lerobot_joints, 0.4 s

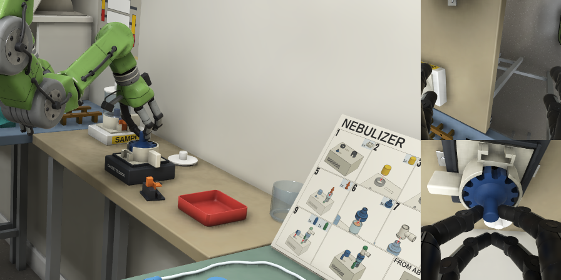R joints -24 -26 59 81 137 105 78, 511 -57 116, 47 1 -88, -2 100 0, 11, tips 18 -13 146, 18 14 146, -18 5 146, -18 -5 146. L joints -10 -23 4 145 136 125 143, 363 146 121, 42 -8 -91, -91 5 -42, 126, tips 18 74 147, 18 -74 147, -18 -74 147, -18 74 147. Torso joints 800. Base. Camera -558 -1338 579, 68 68 -28, 72 -69 9
{"right_j1.pos": -23.8, "right_j2.pos": -26.5, "right_j3.pos": 58.5, "right_j4.pos": 80.8, "right_j5.pos": 136.7, "right_j6.pos": 104.6, "right_j7.pos": 77.9, "right_grip.pos": 9, "right_thumb_x.pos": 18.3, "right_thumb_y.pos": -13.2, "right_thumb_z.pos": 145.8, "right_index_x.pos": 18.4, "right_index_y.pos": 13.9, "right_index_z.pos": 145.7, "right_middle_x.pos": -18.4, "right_middle_y.pos": 4.6, "right_middle_z.pos": 145.9, "right_ring_x.pos": -18.4, "right_ring_y.pos": -5.1, "right_ring_z.pos": 145.5, "left_j1.pos": -10.3, "left_j2.pos": -23.3, "left_j3.pos": 3.6, "left_j4.pos": 145.2, "left_j5.pos": 136.4, "left_j6.pos": 124.9, "left_j7.pos": 142.7, "left_grip.pos": 100, "left_thumb_x.pos": 18.4, "left_thumb_y.pos": 74.0, "left_thumb_z.pos": 146.6, "left_index_x.pos": 18.4, "left_index_y.pos": -74.0, "left_index_z.pos": 146.6, "left_middle_x.pos": -18.4, "left_middle_y.pos": -74.0, "left_middle_z.pos": 146.6, "left_ring_x.pos": -18.4, "left_ring_y.pos": 74.1, "left_ring_z.pos": 146.5, "t1.pos": 800.2, "forward.pos": 0.0, "left.pos": 0.0, "turn_left.pos": 0.0}

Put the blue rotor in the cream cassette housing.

{"right_j1.pos": -18.9, "right_j2.pos": -28.1, "right_j3.pos": 58.5, "right_j4.pos": 82.3, "right_j5.pos": 148.1, "right_j6.pos": 101.0, "right_j7.pos": 59.8, "right_grip.pos": 0, "right_thumb_x.pos": 18.3, "right_thumb_y.pos": 8.5, "right_thumb_z.pos": 134.7, "right_index_x.pos": 18.4, "right_index_y.pos": -16.9, "right_index_z.pos": 128.9, "right_middle_x.pos": -18.4, "right_middle_y.pos": -24.9, "right_middle_z.pos": 126.3, "right_ring_x.pos": -18.4, "right_ring_y.pos": 23.3, "right_ring_z.pos": 127.2, "left_j1.pos": -10.3, "left_j2.pos": -23.3, "left_j3.pos": 3.5, "left_j4.pos": 145.2, "left_j5.pos": 136.4, "left_j6.pos": 124.8, "left_j7.pos": 142.7, "left_grip.pos": 100, "left_thumb_x.pos": 18.4, "left_thumb_y.pos": 74.0, "left_thumb_z.pos": 146.6, "left_index_x.pos": 18.4, "left_index_y.pos": -74.1, "left_index_z.pos": 146.5, "left_middle_x.pos": -18.4, "left_middle_y.pos": -74.1, "left_middle_z.pos": 146.5, "left_ring_x.pos": -18.4, "left_ring_y.pos": 74.1, "left_ring_z.pos": 146.5, "t1.pos": 800.3, "forward.pos": 0.0, "left.pos": 0.1, "turn_left.pos": 0.0}
